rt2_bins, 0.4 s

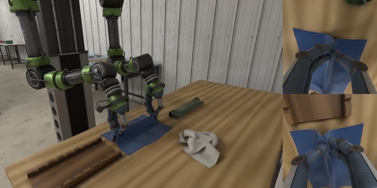R 486 -101 909, -2 0 -100, -100 5 2, 0, tips 0 -11 146, 12 5 147, -12 5 147. L 494 107 914, -2 0 -100, 100 3 -2, 0, tips 0 8 145, 12 -4 146, -12 -3 147. Base. Camera 974 -480 1279, -65 68 -34, 73 69 -1

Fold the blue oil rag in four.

0 138 132 144 127 126 140 254 128 128 128 128 128 128 128 128 128 132 132 143 127 128 140 255 128 128 128 128 128 128 128 128 128 128 128 128
